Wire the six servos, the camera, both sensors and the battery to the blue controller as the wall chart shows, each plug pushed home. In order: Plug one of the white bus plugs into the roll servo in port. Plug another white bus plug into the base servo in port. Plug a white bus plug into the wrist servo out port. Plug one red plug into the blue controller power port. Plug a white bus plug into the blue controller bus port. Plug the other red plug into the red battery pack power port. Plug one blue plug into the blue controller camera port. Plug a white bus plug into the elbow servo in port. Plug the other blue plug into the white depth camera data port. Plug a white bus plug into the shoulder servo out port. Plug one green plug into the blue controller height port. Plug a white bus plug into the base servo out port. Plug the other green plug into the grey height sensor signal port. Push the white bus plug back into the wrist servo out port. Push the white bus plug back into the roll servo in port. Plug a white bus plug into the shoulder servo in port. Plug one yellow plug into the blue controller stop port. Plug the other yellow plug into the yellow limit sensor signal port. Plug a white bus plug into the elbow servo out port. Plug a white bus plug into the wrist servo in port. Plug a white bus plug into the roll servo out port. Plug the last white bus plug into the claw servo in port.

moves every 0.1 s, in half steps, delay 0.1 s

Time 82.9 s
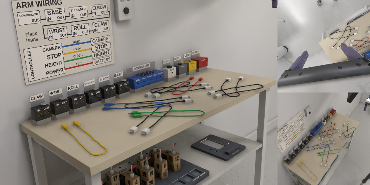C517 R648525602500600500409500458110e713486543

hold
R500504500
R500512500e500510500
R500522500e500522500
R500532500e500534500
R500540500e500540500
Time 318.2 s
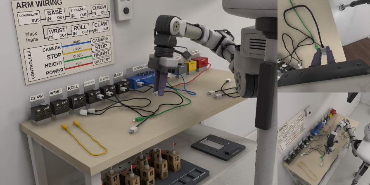C517 R512585525482598491546500411017e584557591

R530494591500558500500
R510496594502558500500e565488486
R483502593501556498500e535476490
R458508588502556500500
R442510582502556501500
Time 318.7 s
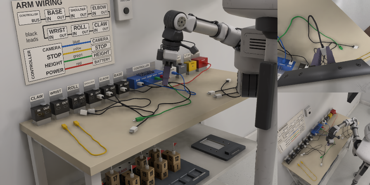C517 R517584550481598501492499400017e605555589

R437510579502554501500
R434510578500550500500e457478502
R434512578500546500500e453480501
R434518578502542501500e449490502
R436526575502538501500e450500504
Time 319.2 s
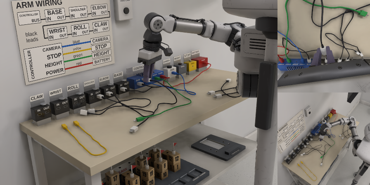C517 R501587572484598510446499416017e595550590

R447542560502530501500e456510505
R464560539502518501500e468524506
R475556525502508501500e479526505
R478534520e484518504
R484514512500500500500e486506501
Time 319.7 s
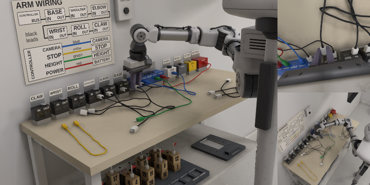C517 R488599587486598515427500432017e585554591

hold
R498500500
hold
hold
hold
R493500506498500500500
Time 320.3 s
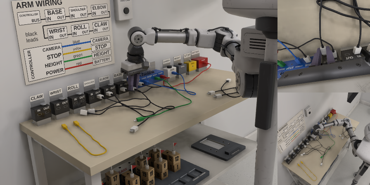C517 R486601588486598515427500432017e584554591

R489500513496500499500
R489500513
R492500508500500500500
R494498508
R492500508
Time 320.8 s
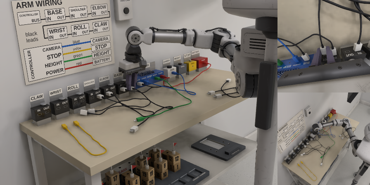C517 R484601591487598513427499432017e581555591

R487500513
R484500518
R486500518
R489500513
R497500505
